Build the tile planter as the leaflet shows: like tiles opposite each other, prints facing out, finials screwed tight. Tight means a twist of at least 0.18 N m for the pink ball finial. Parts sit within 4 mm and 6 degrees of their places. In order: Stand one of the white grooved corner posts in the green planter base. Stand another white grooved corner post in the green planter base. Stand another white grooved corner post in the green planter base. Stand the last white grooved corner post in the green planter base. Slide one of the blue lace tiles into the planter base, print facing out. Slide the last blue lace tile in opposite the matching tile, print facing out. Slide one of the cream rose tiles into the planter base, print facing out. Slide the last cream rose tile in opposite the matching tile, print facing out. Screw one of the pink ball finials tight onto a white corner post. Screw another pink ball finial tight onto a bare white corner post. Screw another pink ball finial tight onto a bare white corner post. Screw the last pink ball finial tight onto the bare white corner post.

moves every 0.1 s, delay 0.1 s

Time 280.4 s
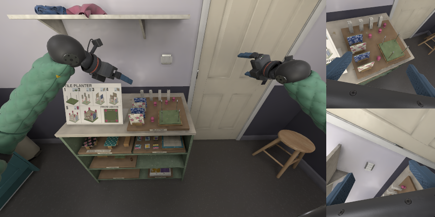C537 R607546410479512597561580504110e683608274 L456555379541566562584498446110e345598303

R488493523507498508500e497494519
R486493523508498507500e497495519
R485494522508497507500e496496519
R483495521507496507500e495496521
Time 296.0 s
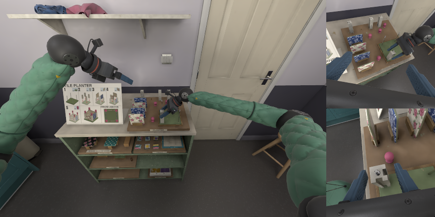C537 R499628401429570498498500600055e649590342 L456555378541566562584498446110e346598303

R502496498
R509490498
R516479499
R521468499
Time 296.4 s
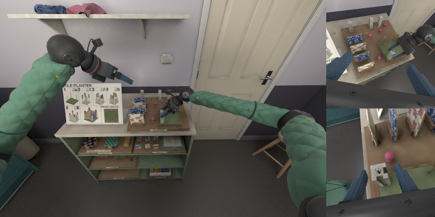C537 R501626401429570499498500600055e652588340 L456555378541566562584498446110e346598303

R519462504500503500500
R507466513500508500500
R496475521500513500500
R492484528500517500500
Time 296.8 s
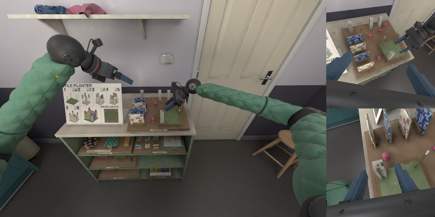C537 R507611406429570505506500600055e654582339 L456555378541566562584498446110e345598303

R492492530500518500500
R493495530500519501500e487496513
R494496528501519501500
R494496528501519500500
